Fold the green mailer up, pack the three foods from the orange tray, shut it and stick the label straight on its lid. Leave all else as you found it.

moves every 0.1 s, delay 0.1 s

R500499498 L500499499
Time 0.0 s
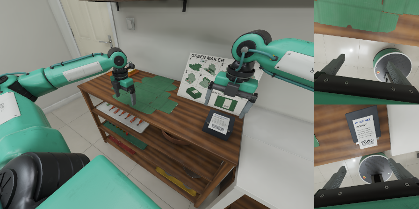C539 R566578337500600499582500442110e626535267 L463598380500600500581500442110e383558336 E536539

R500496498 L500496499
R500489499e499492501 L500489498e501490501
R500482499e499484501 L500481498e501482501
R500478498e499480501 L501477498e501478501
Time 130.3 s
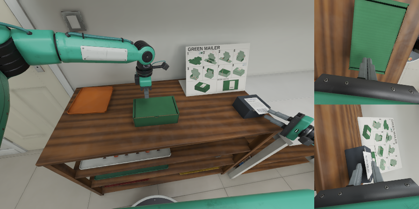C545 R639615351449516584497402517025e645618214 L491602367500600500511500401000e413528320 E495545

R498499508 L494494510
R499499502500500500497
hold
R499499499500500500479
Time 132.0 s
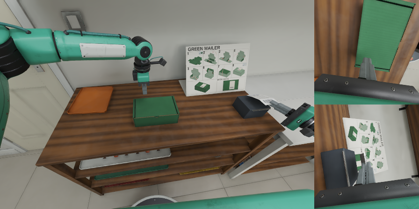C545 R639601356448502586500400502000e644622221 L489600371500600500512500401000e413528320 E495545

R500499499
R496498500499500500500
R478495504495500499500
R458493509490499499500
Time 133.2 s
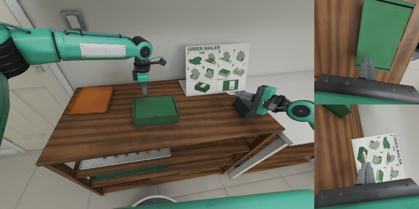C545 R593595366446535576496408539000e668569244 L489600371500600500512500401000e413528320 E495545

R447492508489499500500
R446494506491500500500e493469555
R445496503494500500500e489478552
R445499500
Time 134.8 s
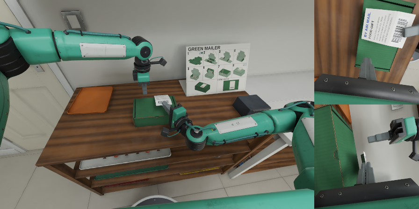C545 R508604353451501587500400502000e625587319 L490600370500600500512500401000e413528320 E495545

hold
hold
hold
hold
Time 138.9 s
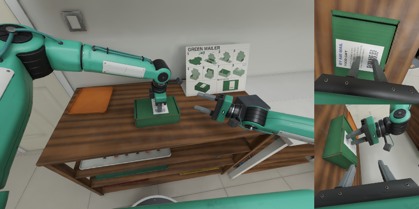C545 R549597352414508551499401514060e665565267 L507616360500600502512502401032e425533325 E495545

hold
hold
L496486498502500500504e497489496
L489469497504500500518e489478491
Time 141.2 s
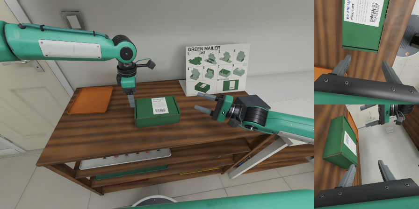C545 R549597352414508551499401514060e665565267 L478594353500600500512500401080e397522310 E495545

done
